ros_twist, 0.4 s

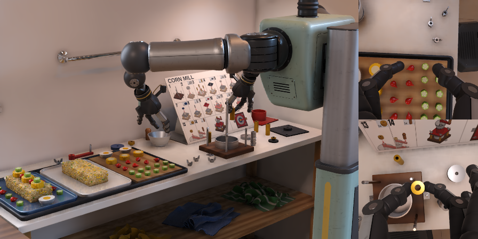R 529 -248 157, 49 -6 -87, -12 -99 0, 13, tips 0 -17 144, 23 78 145, 0 14 146, -23 78 145. L 559 146 156, -5 -50 -86, -99 14 -3, 43, tips 0 32 145, 23 -102 129, 0 -30 146, -23 -103 129. Base. Camera -925 1640 748, 66 -71 -26, -73 -68 0

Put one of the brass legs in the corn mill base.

right_twist: {linear: {x: 0.038, y: 0.031, z: -0.020}, angular: {x: -0.03, y: 0.00, z: 0.02}}
right_gripper: {position: 0.000}
right_thumb: {thumb_x: 0.000, thumb_y: 0.000, thumb_z: 0.000}
right_index: {index_x: 0.000, index_y: 0.000, index_z: 0.000}
right_middle: {middle_x: 0.000, middle_y: 0.000, middle_z: 0.000}
right_ring: {ring_x: 0.000, ring_y: 0.000, ring_z: 0.000}
left_twist: {linear: {x: 0.000, y: 0.000, z: 0.000}, angular: {x: 0.00, y: 0.00, z: 0.00}}
left_gripper: {position: 0.044}
left_thumb: {thumb_x: 0.000, thumb_y: 0.000, thumb_z: 0.000}
left_index: {index_x: 0.000, index_y: 0.000, index_z: 0.000}
left_middle: {middle_x: 0.000, middle_y: 0.000, middle_z: 0.000}
left_ring: {ring_x: 0.000, ring_y: 0.000, ring_z: 0.000}
cmd_vel: {linear: {x: 0.000, y: 0.000}, angular: {z: 0.000}}
